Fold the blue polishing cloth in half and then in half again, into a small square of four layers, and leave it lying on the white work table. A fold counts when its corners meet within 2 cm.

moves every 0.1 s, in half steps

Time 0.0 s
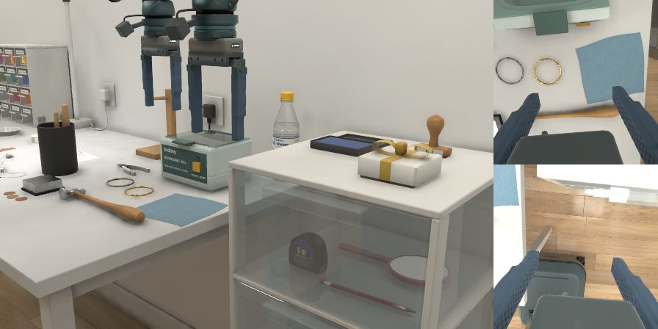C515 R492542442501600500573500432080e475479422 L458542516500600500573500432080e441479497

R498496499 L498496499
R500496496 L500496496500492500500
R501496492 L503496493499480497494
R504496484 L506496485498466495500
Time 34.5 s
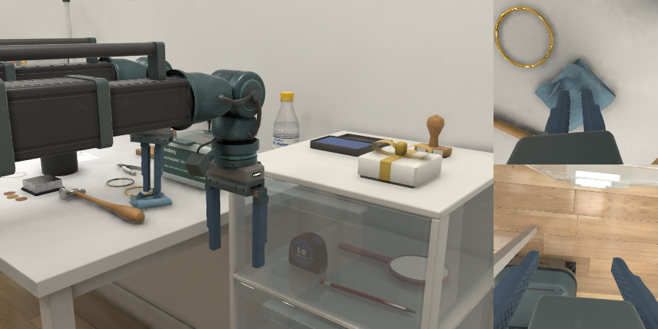C515 R499586424501600500573500432080e480523407 L452586505495600501598505483012e438523487

R498506499 L501506498
R500506500 L499506497
R498506499 L498506499
R498506499 L498506499
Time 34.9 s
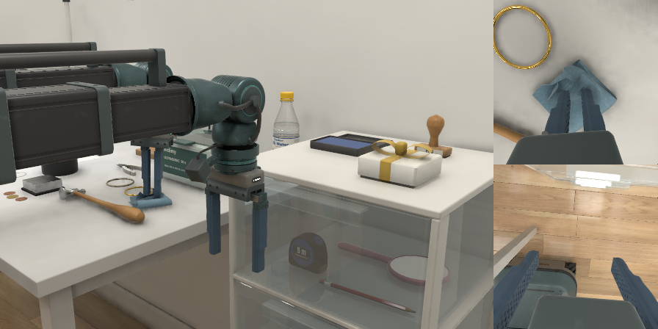C515 R499588424501600500573500432080e480525407 L452588505495600501598505483012e438525486

R498506499 L500506500
R501508498 L501506498
R501508498 L498508499
R498508499 L498506499
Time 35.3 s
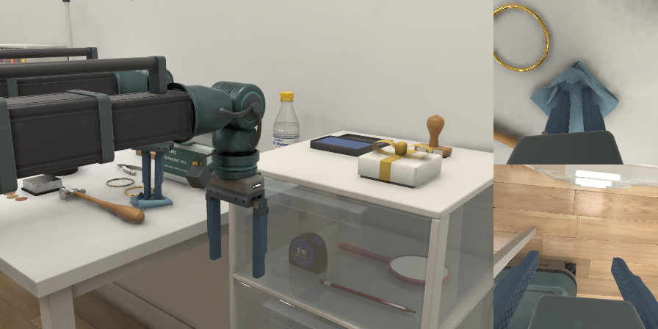C515 R499590424500600500573500432080e480527407 L452590505495600501598505483012e438527487

R498506499 L498506499
R498506499 L498506499
R498506499 L498504499
R500496500 L498496499
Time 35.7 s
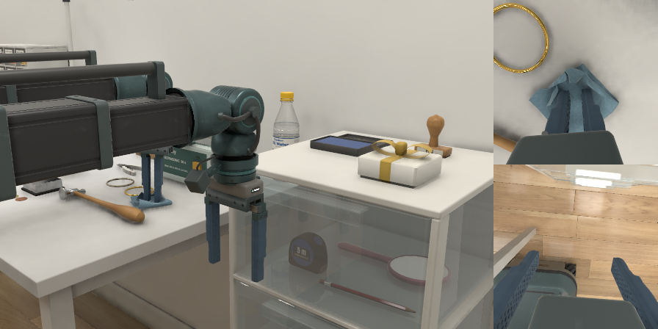C515 R499591424501600500573500432080e480529407 L452591505496600501599504484012e437529487

hold
hold
hold
hold
L496498498500500500506
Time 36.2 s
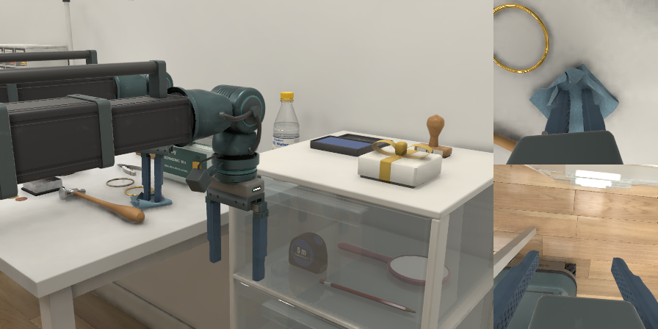C515 R499591424501600500573500432080e480528407 L452591505495600501599505484012e437528487

R498498499 L494498500501500498512
L491498501
L491498501498500499518
L491498501498500499500
